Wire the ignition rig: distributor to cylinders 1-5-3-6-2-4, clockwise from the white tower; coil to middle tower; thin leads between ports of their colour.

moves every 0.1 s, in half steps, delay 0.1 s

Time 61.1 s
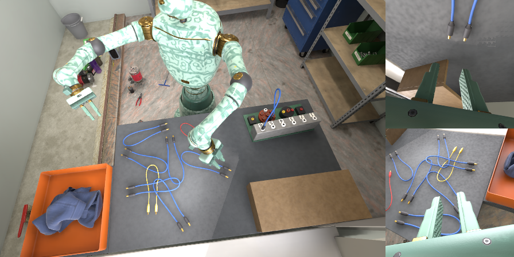C563 R376684363551558436422499437023e356672467 L517723314542586471557499582031e539663385

L523598486496512497500
L511582494498508500500
L504560499
L502540500
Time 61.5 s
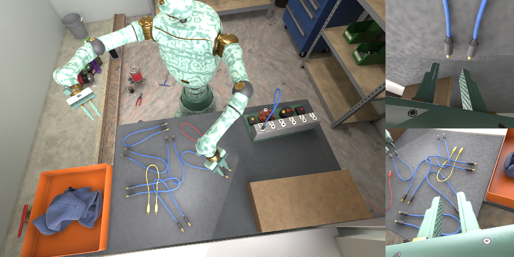C563 R376684362551558436422499437023e356672467 L521743311541585467564499577031e543674383

L502520500
hold
hold
hold
L498498500500496500500
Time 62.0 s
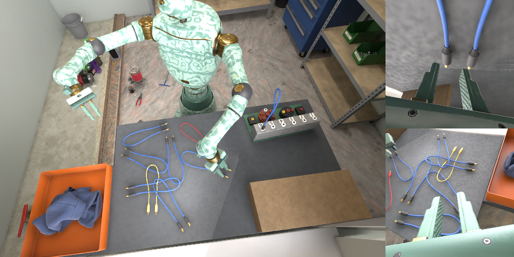C563 R376684363551558436422499437023e356672467 L522747311541585466564500577031e543677383

L496500497500490500500
L494502497498486500500
L494504499498486500500
L494506499500488500500
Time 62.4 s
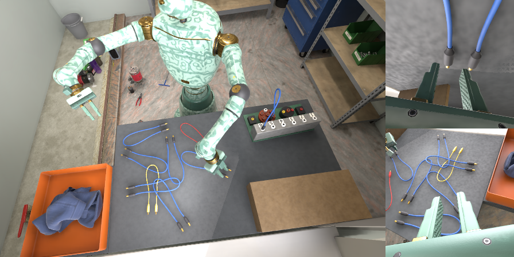C563 R376684363551558436422499437023e356672467 L521747311543585469558500581031e539678383

L496508499500490500500
L498508500500492500500
L500508498500494500500
L498508500
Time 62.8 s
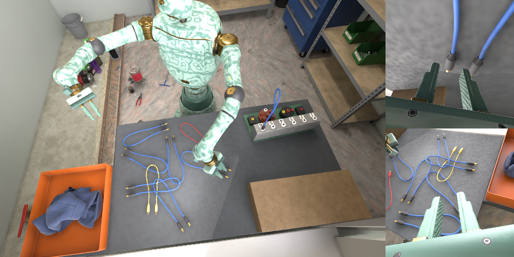C563 R376684363551558436422499437023e356672467 L520749310545585472552500586031e534681383

L500508500500498500500
L500508500
L500510500500498500500
L500510502
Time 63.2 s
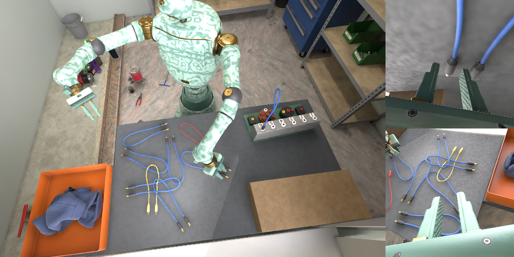C563 R376684363551558436422499437023e356672467 L520751310546585474550500587031e532683383

L500508502
L500508500
L500508500
L502510500
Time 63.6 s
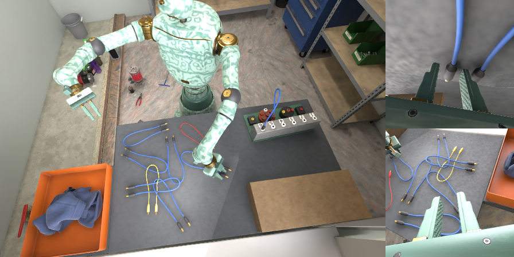C563 R376684363551558436422499437023e356672467 L520754310546585474549500587031e531685383

L502510502
L502498502
hold
hold
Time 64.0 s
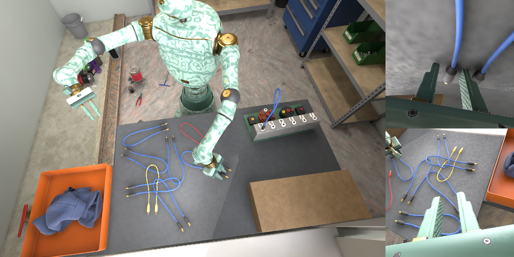C563 R376684363551558436422499437023e356672467 L520755310546585474549500587031e531685383

hold
hold
L500500500
L500500500500500500469
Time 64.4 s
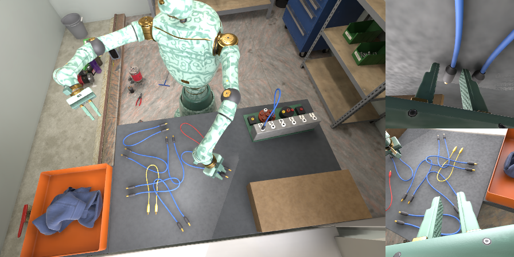C563 R376684363551558436422499437023e356672467 L520755310546585474549500587031e531685383

hold
hold
hold
L502496502
L502482502
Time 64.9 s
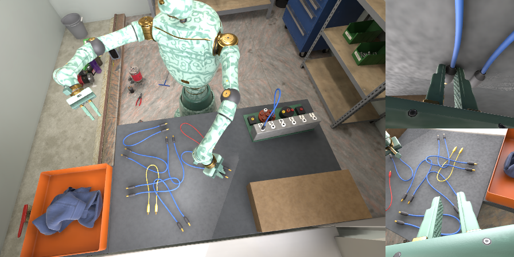C563 R376684363551558436422499437023e356672467 L520755310546585474549500587014e530685383

L500468500
L500466500
L500472502
L500484502
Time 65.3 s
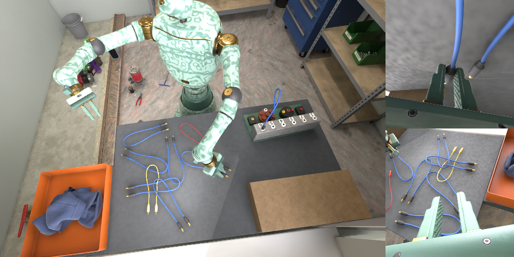C563 R376684363551558436422499437023e356672467 L520749310546585474549500587014e532682383

hold
hold
L502496500
R502486502e502492500 L500486500498500500500e497488504
R501468504e506478501 L500470502e491472507
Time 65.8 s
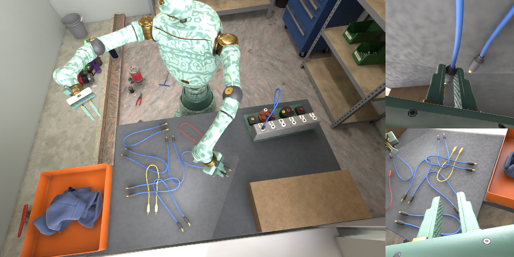C563 R376684362551558436422499437023e356672467 L520747310546585474549500587014e533680383

R501454504e510464500 L500454502e486460512
R501446504e513456498 L502446502e488454512
R500454502e513460498 L502454502e488462510
R500464500e513464498 L500462500e486470510
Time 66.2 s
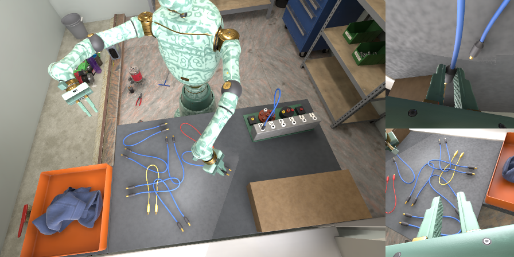C563 R376675363551558436423499437023e358665467 L520738310546584473549501587014e530672384

R500470500e510468500 L500468500e484474509
R500470500e510470500 L500470502e486476510
R502468500e511468498 L500468502e484478509
R500470500e510466500 L502470500e480480513
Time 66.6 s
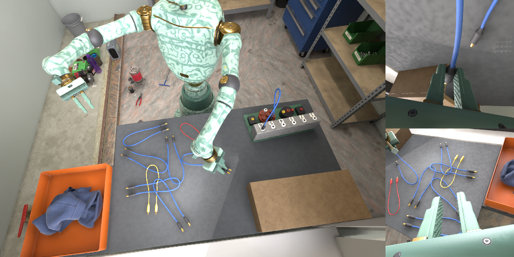C563 R376666363551558436423499437023e361656466 L520730310546585473549500587014e526665387

R500482500e508474499 L500482500e476490512
R498496500 Le484500507
hold
hold
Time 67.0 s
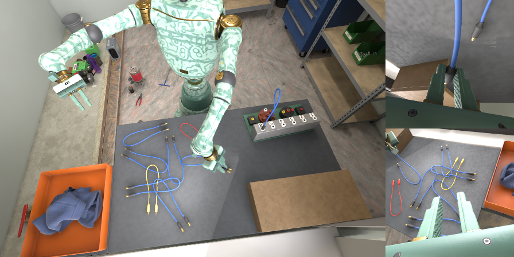C563 R376663363551558436423499437023e362652466 L520727310546585473549500587014e523664389

hold
R502496502
R502498502
hold
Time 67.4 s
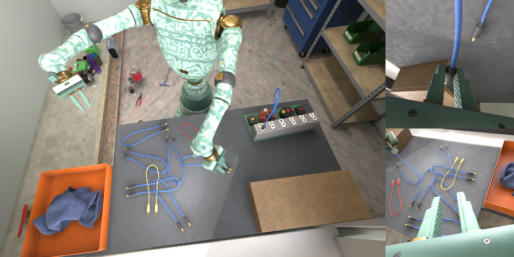C563 R376664363551558436423499437023e362652466 L520727310546585473549500587014e523664389

R500498502500500500528 L502488502
L502468502
R502498502 L503444507
L506420511502500502500
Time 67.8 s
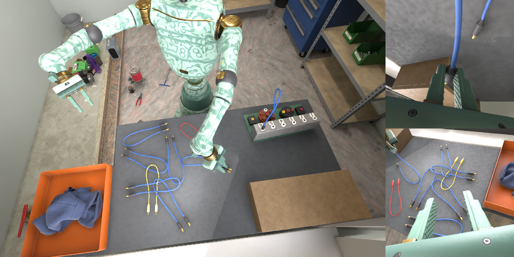C563 R376664363551558436423499437051e362652466 L520722310546585473549501587014e526658388

R505498505 L511406516504498503500e546436502
R509498508 L514400523503498505500
R511500508 L516398527503498505500
R513500508 L517396529505498505500
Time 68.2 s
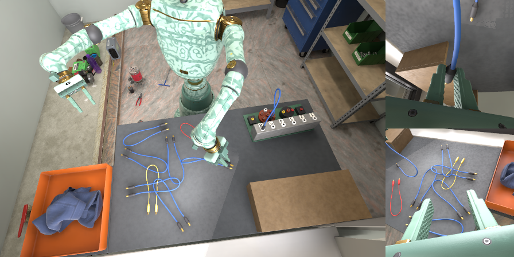C563 R377664363551558437423499437051e362653467 L522705313545586474549501587014e535647388

R514504511500498500500 L522400534505498507500
R518504513 L525404541505498507500
R522504514 L530404548507498509500
R526506517498498498500 L533406554508498512500
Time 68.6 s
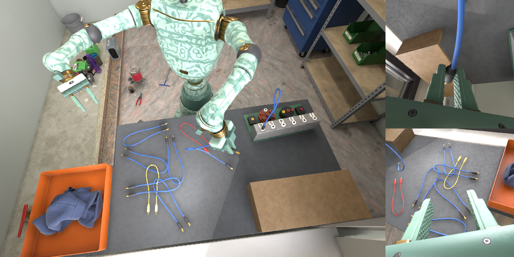C563 R381665365551558437423499436051e359655470 L527680321540589477548501588014e548628395

R529508519 L537406557508498514500e561458533
R533510522 L538408559508496514500
R539512523500498500500 L534406561510496514500
R540518525500496500500 L528402560511496516500
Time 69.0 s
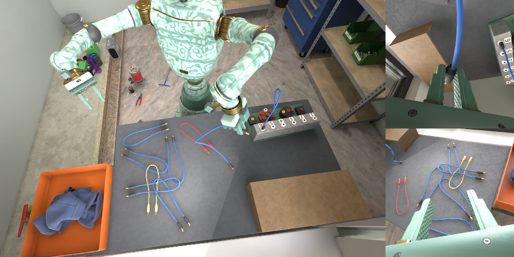C563 R386667369552557437423499436051e357657474 L534662332532593481547501588014e558621401

R544522530498496498500 L515398555511496518500
R551528533498496498500 L500398549511496520500
R557532536 L484410544512496522500
R560536539500496498500 L474438544512496524500
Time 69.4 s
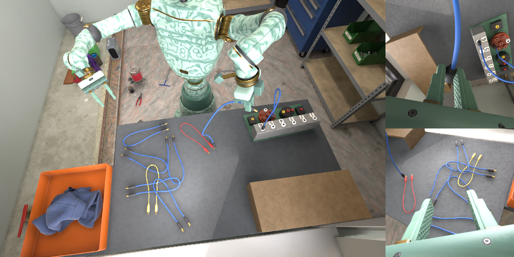C563 R396672375554556438425499434051e354661479 L538641344520597490545501589014e561611409

R564540540498494498500 L466468543512494526500
R570544543 L454490541513494529500
R571550545500496498500 L437500536513496531500
R575552546498494498500 L420502531513496531500
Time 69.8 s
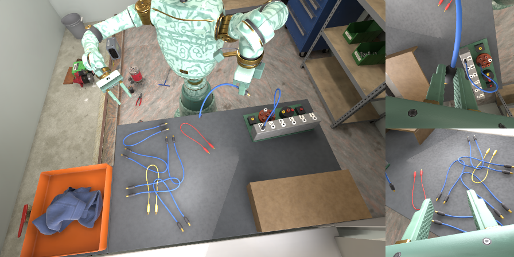C563 R413683385557555439427499432051e352667485 L528633354497600500541501591014e562609411

R573554545498494498500 L408500525513494531500
R567554544500494498500 L405498522513494529500
R562548541 L409498521512496526500
R557542536498496500500 L415498520510496524500
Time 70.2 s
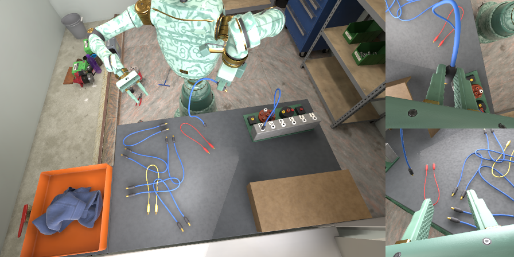C563 R426693394559554441429500429051e352672486 L511633360479597509538500593014e560612408

R551538531498496498500 L424498519508496522500
R544536528 L430498516507496519500
R535530522500498500500 L439498514505498517500
R528524517 L449500512504498513500
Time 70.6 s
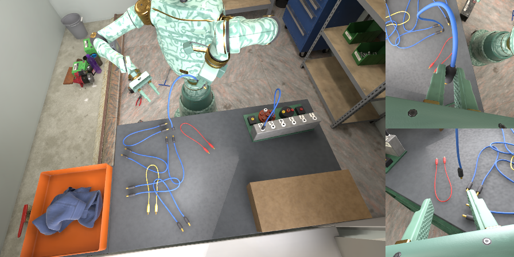C563 R437702401561553441431500428051e354678486 L494632364464592514535499594014e557616403

R520518514500498500500 L462500508503498509500
R512512510 L473498505501498506500
R507508507 L483498505
R504502503 L493500503500500502500
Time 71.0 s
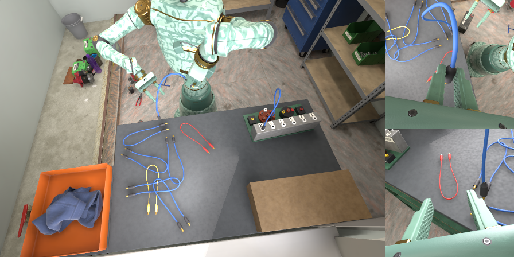C563 R442707403562553442431500427051e355681485 L485632366457589516534500594014e554618401

hold
hold
hold
hold
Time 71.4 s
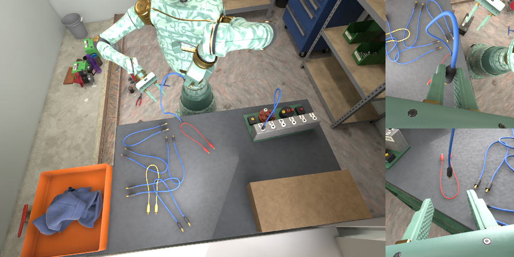C563 R442707404562553442432500427051e355682485 L484632366457589516534500594014e554618401

hold
hold
hold
hold
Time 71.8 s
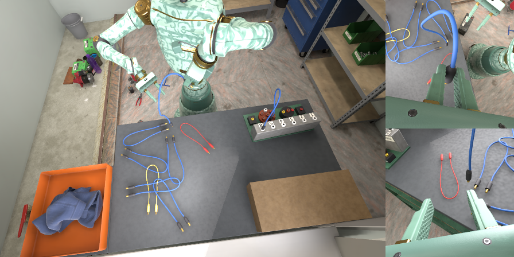C563 R442707404562553442432500427051e355682485 L484632366457589516534500594014e554618401

hold
hold
hold
hold
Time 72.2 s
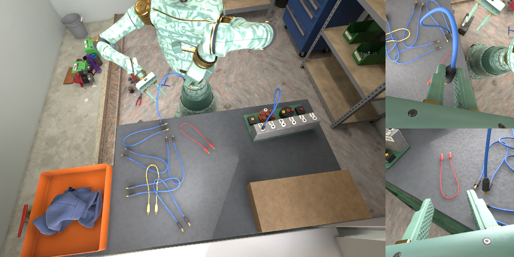C563 R442707404562553442432500427051e355682485 L484632366457589516534500594014e554618401

hold
hold
hold
hold
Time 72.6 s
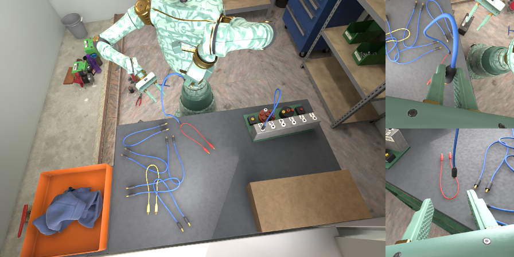C563 R442707404562553442432500427051e355682485 L484632366457589516534500594014e554618401

hold
hold
hold
hold
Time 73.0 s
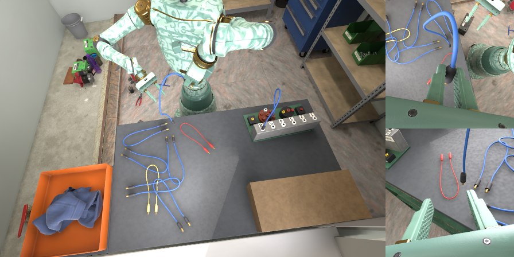C563 R442707404562553442432500427051e355682485 L484632366457589516534500594014e554618401

hold
hold
hold
hold
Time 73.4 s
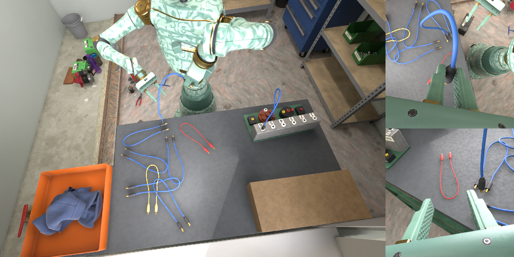C563 R442707404562553442432500427051e355682485 L484632366457589516534500594014e554618401

hold
hold
hold
hold
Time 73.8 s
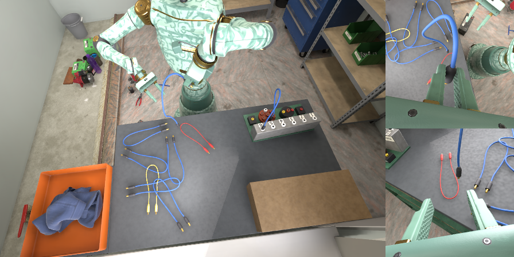C563 R442707404562553442432500427051e355682485 L484632366457589516534500594014e554618401

hold
hold
hold
hold
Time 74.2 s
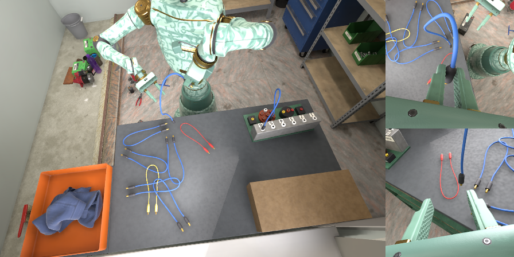C563 R442707404562553442432500427051e355682485 L484632366457589516534500594014e554618401

hold
hold
hold
hold
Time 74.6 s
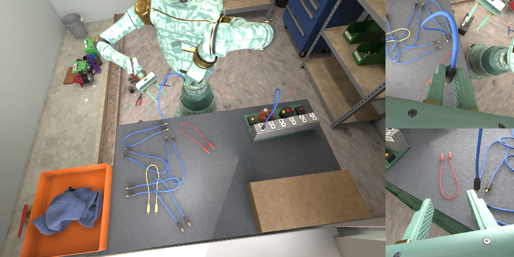C563 R442707404562553442432500427051e355682485 L484632366457589516534500594014e554618401

hold
hold
hold
hold
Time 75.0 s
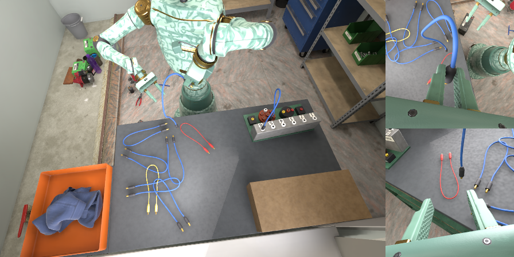C563 R442707404562553442432500427051e355682485 L484632366457589516534500594014e554618401

hold
hold
hold
hold
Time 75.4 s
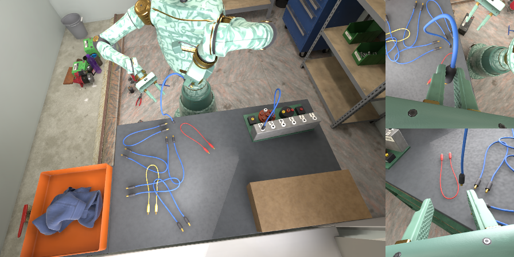C563 R442707404562553442432500427051e355682485 L484632366457589516534500594014e554618401

hold
hold
hold
hold
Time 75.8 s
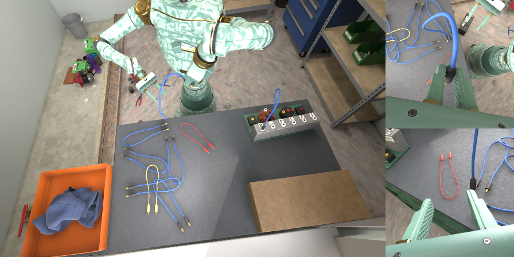C563 R442707404562553442432500427051e355682485 L484632366457589516534500594014e554618401

hold
hold
hold
hold
